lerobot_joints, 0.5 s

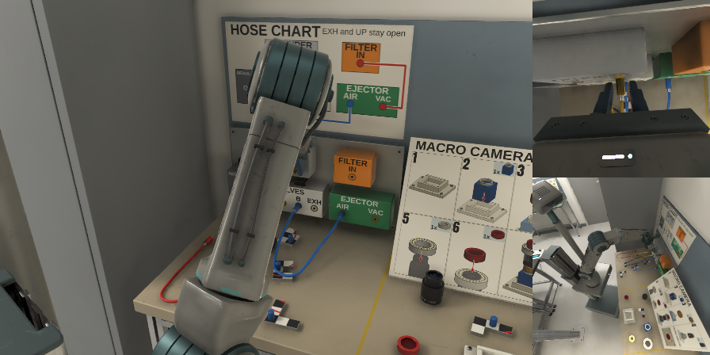R joints -4 29 41 95 -43 40 44, 585 328 1015, 45 18 -87, 36 -93 0, 26. Torso joints 466. Base. Camera -175 -371 1490, 62 65 -43, 71 -70 -4
{"j1.pos": -4.1, "j2.pos": 29.2, "j3.pos": 41.3, "j4.pos": 95.1, "j5.pos": -43.1, "j6.pos": 40.2, "j7.pos": 44.1, "grip.pos": 24, "t1.pos": 466.0, "forward.pos": 0.0, "left.pos": 0.0, "turn_left.pos": 0.0}

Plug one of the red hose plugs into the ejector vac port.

{"j1.pos": -4.6, "j2.pos": 24.1, "j3.pos": 43.1, "j4.pos": 98.0, "j5.pos": -39.7, "j6.pos": 43.2, "j7.pos": 44.6, "grip.pos": 27, "t1.pos": 465.8, "forward.pos": 0.0, "left.pos": 0.0, "turn_left.pos": 0.0}
